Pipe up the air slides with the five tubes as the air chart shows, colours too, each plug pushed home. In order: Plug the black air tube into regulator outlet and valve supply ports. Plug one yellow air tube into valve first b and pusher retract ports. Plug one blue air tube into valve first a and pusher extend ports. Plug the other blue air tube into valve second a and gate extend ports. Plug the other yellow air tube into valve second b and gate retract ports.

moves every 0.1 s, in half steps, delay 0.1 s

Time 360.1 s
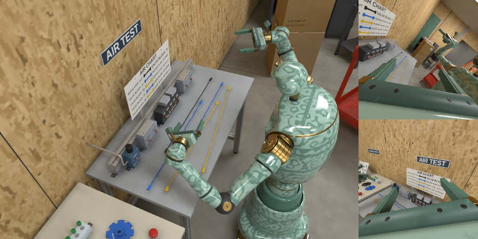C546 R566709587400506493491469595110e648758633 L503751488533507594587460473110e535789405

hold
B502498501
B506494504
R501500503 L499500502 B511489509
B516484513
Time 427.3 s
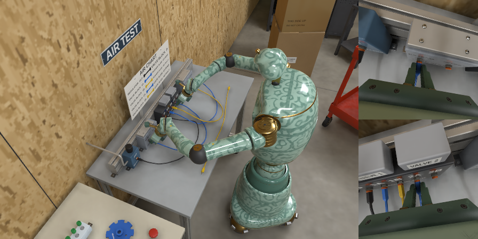C546 R481827603452585521542501591013e566768632 L445830525454586521543500590013e511769455

hold
R504500500501502498516 L504498498500498500516
hold
R503498499500500500500 L503498499
hold
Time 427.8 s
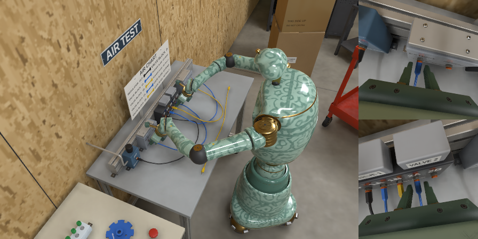C546 R482827603453586522543500590029e566768632 L446830525453586521542500591029e512769454

R503492499 L503492499
R508480498 L508480498
R516468500 L516470493
R526462503 L524464491
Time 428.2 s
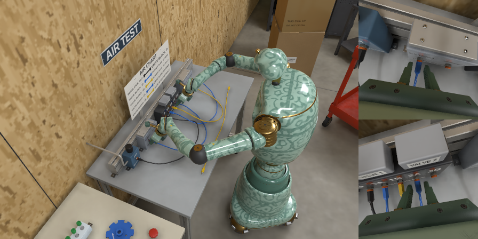C546 R482825603453586522542500591029e567767633 L446828525453586521542500591029e512768454

R534460508500504500507 L533462487500496500507e506472473
R547462515498512499500 L541460480500488500500
R557466521498520499500 L551464476498478499500
R564472525501526498500 L557472473498470499500
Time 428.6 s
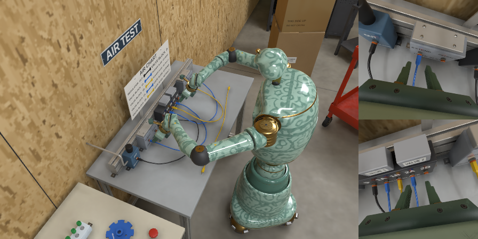C546 R490817605453585523546501589036e571762638 L453820522452586519538500592036e513763448

R567476529501530498500 L557476473500466500500
R570482531501532498500 L558482471500464500500
R572486532501532498500 L559486469498462499500
R572488532501532498500 L561488470498462499500
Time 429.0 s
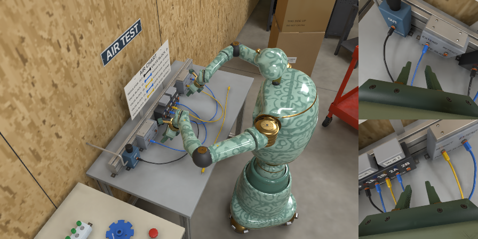C546 R504812611459586532563501578036e577756644 L465814516449585508515500599036e515758443

R571492533499532497500 L561494470499462497500
R571496533499532497500 L559496469501462498500
R571496533500532500500 L559498469498464499500
R571498533501532498500 L561500470498464499500
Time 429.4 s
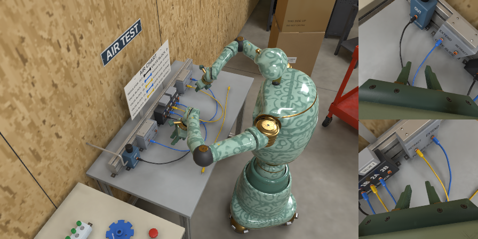C546 R519810618468586540579501561036e583751650 L478812509449586494487500599036e515755442

R571502533499532497500 L561500470498462499500
R571504533499534497500 L561504470498462499500
R572506534501534498500 L561506470499462497500
R572508534501532498500 L561508470499462497500
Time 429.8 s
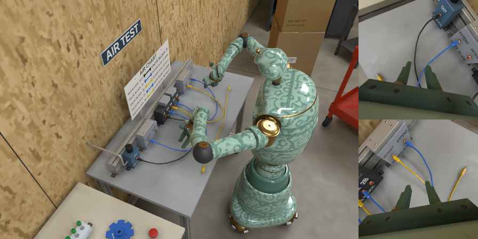C546 R534811625478586546591501541036e591748654 L491812503452585480461500592036e515750443

R571510533501532498500 L561510470498462499500
R570512535501532498500 L561512470498462499500
R568514534500532500500 L556514470498462499500
R566516533498532499500 L554516471498462499500
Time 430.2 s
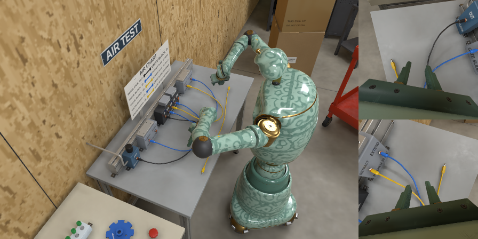C546 R549813632490586550598501518036e600746658 L503814496459585467438500578036e515745446

R561520530499534497500 L551520471498462499500
R553522528501532498500 L546522476501464498500
R544522523501532498500 L538522478501464498500
R539522520501532498500 L531522478498464499500
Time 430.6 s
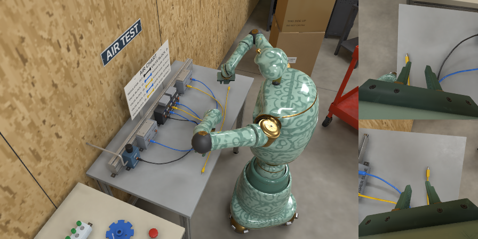C546 R562817639502586550600501494036e608747661 L514819491470585458419500558036e514742450

R530524517500528500500 L522524482498466499500
R520524514500522500500 L512524486501474498500
R511518509500514500500 L508518491501482498500
hold
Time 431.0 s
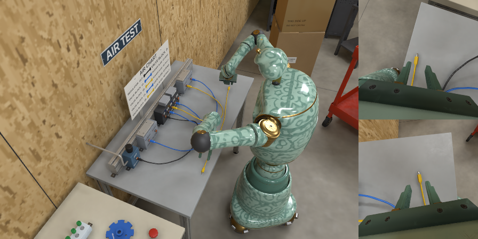C546 R568822643513586549596501474036e611749662 L519824487481585451407501537036e513743451

R502500501
hold
L500500500
R503510506 L498510492
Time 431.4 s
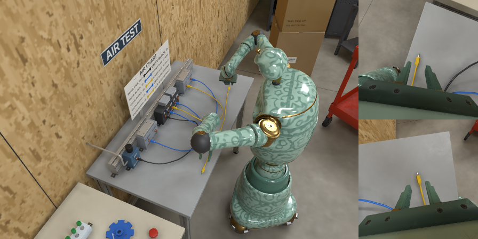C546 R569823644514586548596501471036e611750662 L519825486483585451406501534036e513743451

R506528522 L495528481
R509542528 L492542474
R509548528 L491548476500502500500
R508548523 L492548482
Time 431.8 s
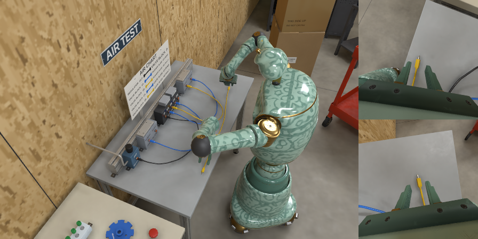C546 R570829647514586548596500471036e614753663 L518830483483585451406501534036e514748448

R504542514500500500500 L497542489
R501532505 L499534495
R502522501 L501524498
R501514498e498514499 L500514500
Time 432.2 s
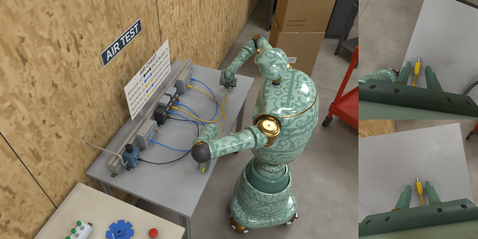C546 R571838651514586548596500471036e614758663 L517840480483585450406501534036e514755446

Re501514498
R500502500500500500500
hold
hold
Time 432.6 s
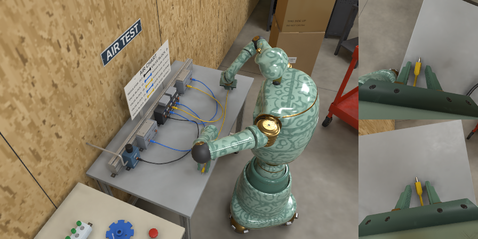C546 R571840651514586549596501471036e614760663 L517841480482585450406501535036e513756447

R500502500500500500464 L501504498500500500464
hold
hold
L500504500
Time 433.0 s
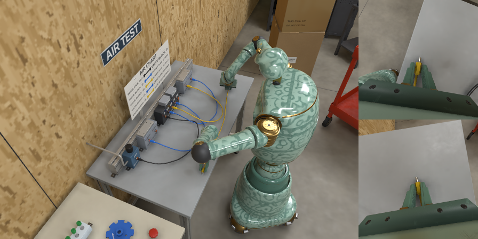C546 R571840651514586549596500471013e614760663 L517841480482585450406501535014e513756447

R498492499 L499494502
R498474496 L499476506
R492450491500496500500 L498452512502506501500
R486432485500490500500 L492432518502514501500
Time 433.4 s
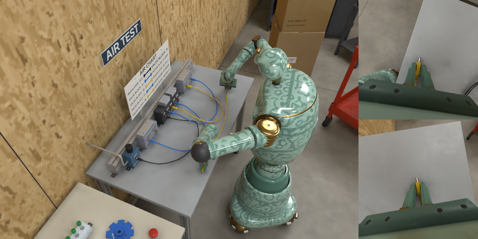C546 R570838651514586549596500471013e615759664 L517839481483585450406501535013e513754447

R473422482500480500500 L481422526500524500500
R462420483500472500500 L470418533498532499500
R449420480500468500500 L458420541498538499500e506460501
R442426476501468498500 L451426546499538502500e504474505
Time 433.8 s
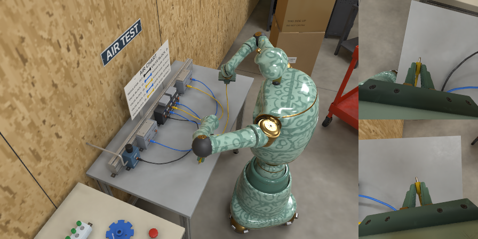C546 R565822647507586550599501485013e615753663 L513823486475586455413501550013e515744447

R434434474501466498500 L443434551499538502500
R428442473500466500500 L436444556500540500500
R423452470499466502500 L432454558502540501500
R417462464499466502500 L430462562502540501500
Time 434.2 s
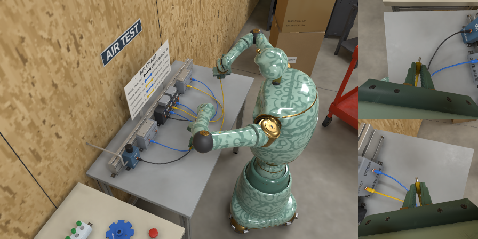C546 R551807642495586551599500511013e607746661 L501809497463585463432502573013e515739449

R413474459499466502500 L427474564501540503500
R410488456499466502500 L427488567501540503500
R409502453499466502500 L430502566502540501500
R413512450501466503500 L436514565502540501500
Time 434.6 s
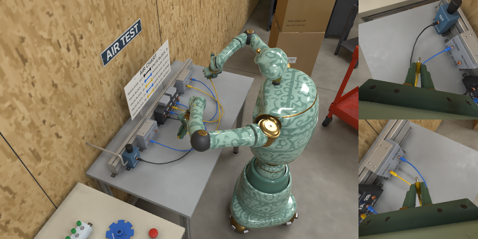C546 R532801633482586547594500535013e595745656 L485803511454585476456502590013e513743453

R417524448501464503500 L442526561502540501500
R421536448499464502500 L450536559503540502500
R427548451499466502500 L457546556503540502500
R434554453499466502500 L462554550501540503500
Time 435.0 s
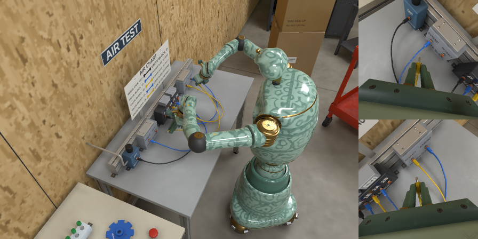C546 R514806622471586541581499558013e582752649 L472808525450586491484502599013e510754459

R444558457499466502500 L471558543501540503500
R452558463501466503500 L476556537502540501500
R461552471500464504500 L483552530502540501500
R468546479499464502500 L488548525502540501500
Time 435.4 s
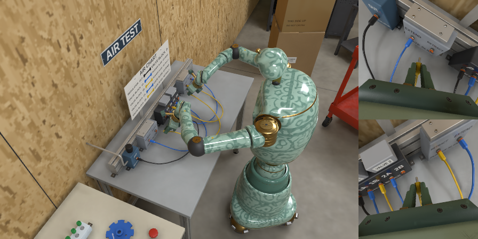C546 R500818613462586533564499576013e575762643 L465820535449586506513502599013e510764461

R476538489499470502500 L489538519502536501500
R482530495499476502500 L490530513502530501500
R491520500499484502500 L494520506502520501500
L499510502
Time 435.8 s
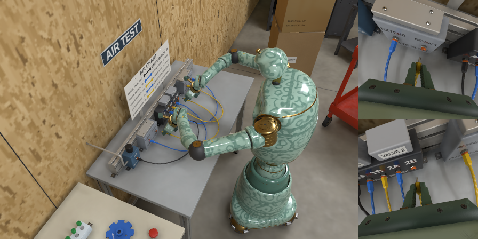C546 R494826610454586523545500589013e575769642 L462828539452586519539501592013e511770460

R502502501500498500500
hold
hold
R488500505 L487498506
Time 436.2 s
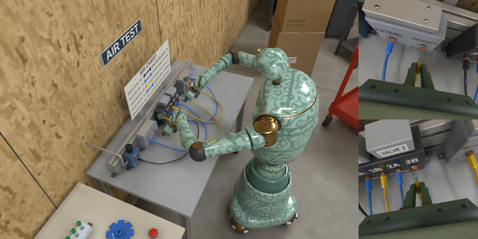C546 R494827610454586521542500591013e576770642 L462830540453586521542501591013e511771460

R475500511 L477498512
R477500512 L477498512
R483500509 L483498509500500500500
R487498506 L488498505
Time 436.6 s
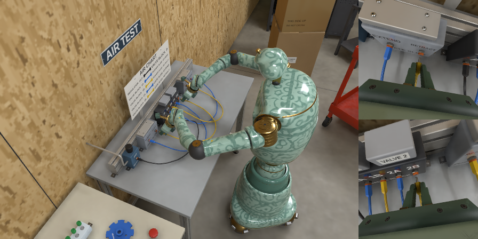C546 R490827612454586521542500591013e574770641 L458830542453586521542501591013e511771463

R488498505 L490498506500500500500
R491498504
L495498501
hold
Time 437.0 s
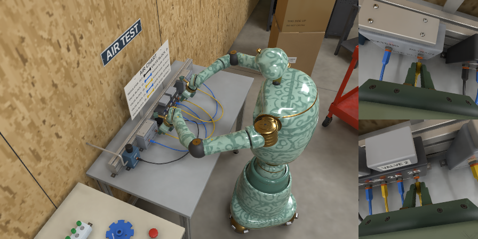C546 R488827613454586521542500591013e573770640 L456830543454586521542501591013e510771465

hold
R491500504 L489498503
R483500509 L483498506
R482500508 L482498508
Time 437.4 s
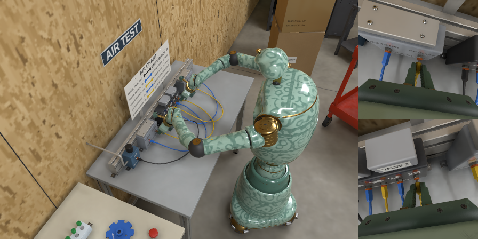C546 R487827613454586521542500591013e573770640 L455830543454586521543501590013e510771466

R479500509 L479498509
hold
R485500505
L488498505
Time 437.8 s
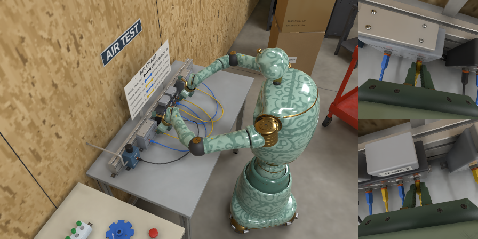C546 R486827614455587521542500591013e572770638 L454830544455587521543501590013e510771468

hold
R488500505
R496500502 L496498500
R503500499 L504498498
R504500498
L504498498
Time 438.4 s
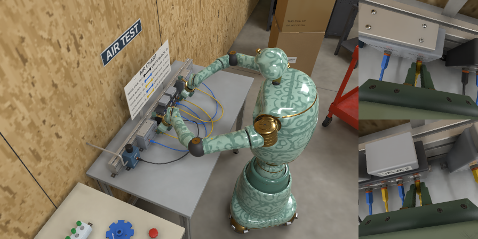C546 R486827614454586521542500591013e573770639 L454830544454586521543501590013e510771467

hold
hold
R504500498500500500516 L504498498500500500516
hold
hold
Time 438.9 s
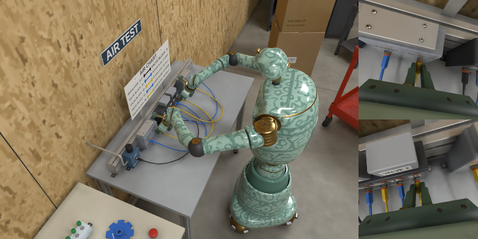C546 R486827614453586522542500591015e573770639 L454830543453586521543501590025e510771466

hold
R504486500 L504488498
R511466497e504474509 L510468494
R522444494 L520444489
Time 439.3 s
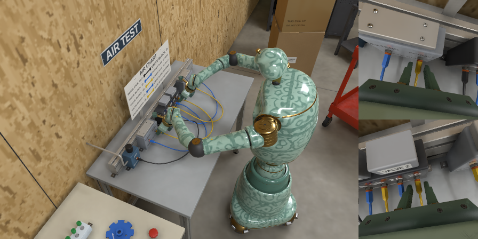C546 R486827613454586521542500591029e573770640 L455829543453586521542501591029e510771466

R534426492 L529426477
R546418492500500500540 L538418469500500500540
R556416495500500500540 L545418461498500499540
R560422495498500499540 L545426457498500499530
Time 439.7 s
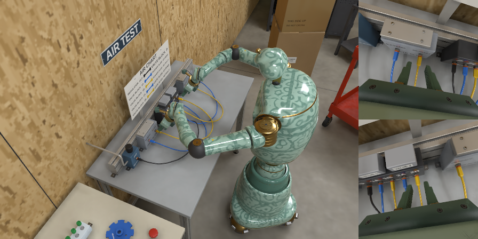C546 R492814612453586521542500591029e577761644 L459817540453586522542501591035e511764458

R560434495499500497514 L543436458e512458454
R552450497501500498500 L538450462
R542460499 L530462467
R531474499 L520474477
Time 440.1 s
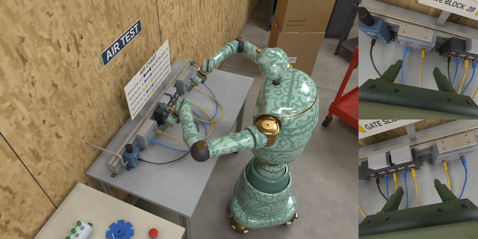C546 R506798611453586521542501591080e584752650 L469800530453586521542501591080e513755448

R514488499 L510488490
hold
L500500500
hold
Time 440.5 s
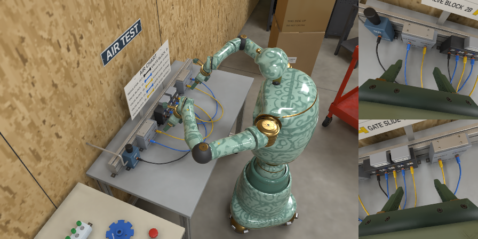C546 R510795611453586521542500591080e586750651 L472797527453586521542501591080e514754445

hold
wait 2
L503498499
hold
hold
